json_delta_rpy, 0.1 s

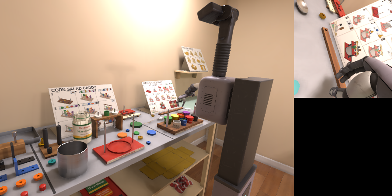R 536 -440 922, 0 0 -100, 84 55 0, 19, tips 13 24 105, 20 55 106, 5 56 106, -8 33 56. Base. Camera -291 806 1317, 69 -68 -23, -69 -72 6

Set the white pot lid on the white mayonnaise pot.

{"arm": {"position": {"x": -2.3, "y": -20.2, "z": 5.9}, "rotation": {"roll": 0.0, "pitch": 0.0, "yaw": -4.0}, "grip": 0.78, "thumb": {"thumb_x": 0.0, "thumb_y": -6.3, "thumb_z": 0.1}, "index": {"index_x": 0.0, "index_y": 8.6, "index_z": 0.1}, "middle": {"middle_x": 0.0, "middle_y": 6.8, "middle_z": 0.1}}}
